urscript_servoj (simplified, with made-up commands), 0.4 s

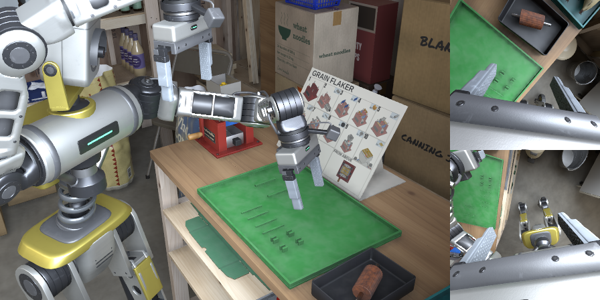R joints 157 -4 -119 60 -19 104 -125, 339 39 506, 0 0 -100, 0 -100 0, 110. L joints 71 40 -52 98 -114 106 45, 515 211 219, 28 -1 -96, -3 -100 0, 96. Torso joints 445. Base. Camera 862 -626 817, -49 73 -48, 84 54 -5
right: servoj([2.7363, -0.0760, -2.0748, 1.0432, -0.3260, 1.8168, -2.1855])
right: rq_move(0)
left: servoj([1.2429, 0.6969, -0.9096, 1.7188, -1.9977, 1.8475, 0.7777])
left: rq_move(33)
set_torso([0.445])
set_base([0.000, 0.000, 0.0000])

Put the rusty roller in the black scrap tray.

right: servoj([2.7369, -0.0764, -2.0748, 1.0413, -0.3261, 1.8183, -2.1856])
left: servoj([1.2624, 0.7049, -0.9277, 1.7226, -1.9688, 1.8520, 0.7904])
